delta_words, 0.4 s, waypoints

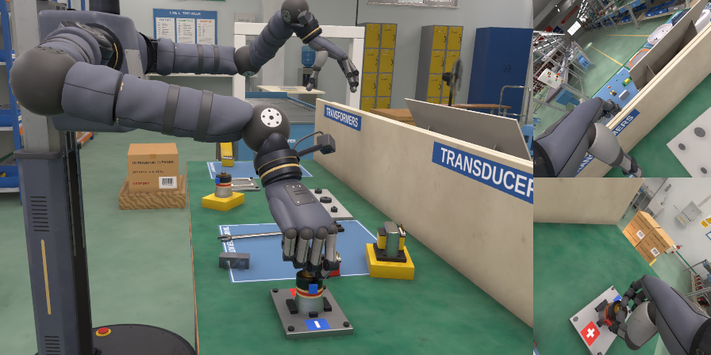R 66 297 622, -1 100 0, 52 1 -85, 2, tips 19 34 107, 18 57 109, 7 45 63, -10 43 55, -22 42 50. L 175 74 1304, 0 100 0, -100 0 2, 96, tips 15 12 123, 21 -106 124, 4 -106 125, -13 -107 122, -28 -104 102. Base. Camera 358, 1 24 97, 100 -2 0

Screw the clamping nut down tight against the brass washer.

R right 1 down 1 near 1 ccw 37 close 2t499511493i503488491m500499500r500500500l501500500 L right 0 B500500500
